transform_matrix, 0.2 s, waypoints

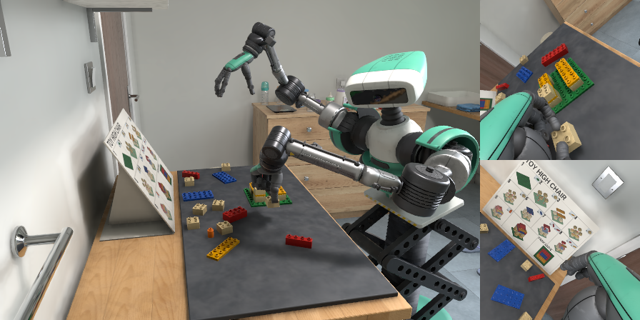R 540 -277 312, 0 -1 -100, 100 0 0, 96, tips 15 -12 123, 21 106 124, 4 106 125, -13 107 122, -28 104 102. L 573 91 72, 0 0 -100, 22 98 0, 7, tips 18 -31 106, 18 -63 108, 6 -44 67, -9 -40 59, -21 -40 53. Base. Camera 979 949 513, -33 -89 -32, -94 35 -1
right matrix: -0.004 1.000 0.001 0.540 1.000 0.004 -0.006 -0.277 -0.006 0.001 -1.000 0.312; gripper: 0.096; thumb: 0.015 -0.012 0.123; index: 0.021 0.106 0.124; middle: 0.004 0.106 0.125; ring: -0.013 0.107 0.122; little: -0.028 0.104 0.102
left matrix: -0.975 0.221 0.004 0.573 0.221 0.975 -0.002 0.091 -0.004 -0.001 -1.000 0.072; gripper: 0.007; thumb: 0.018 -0.031 0.106; index: 0.018 -0.063 0.108; middle: 0.006 -0.044 0.067; ring: -0.009 -0.040 0.059; little: -0.021 -0.040 0.053
base: 0.000 0.000 0.000

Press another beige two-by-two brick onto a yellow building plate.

right matrix: -0.004 1.000 0.001 0.541 1.000 0.004 -0.006 -0.278 -0.006 0.001 -1.000 0.312
left matrix: -0.977 0.211 -0.004 0.565 0.211 0.977 0.001 0.029 0.004 0.001 -1.000 0.091; gripper: 0.000; thumb: 0.019 -0.035 0.105; index: 0.019 -0.058 0.106; middle: 0.006 -0.044 0.064; ring: -0.010 -0.041 0.057; little: -0.021 -0.041 0.052
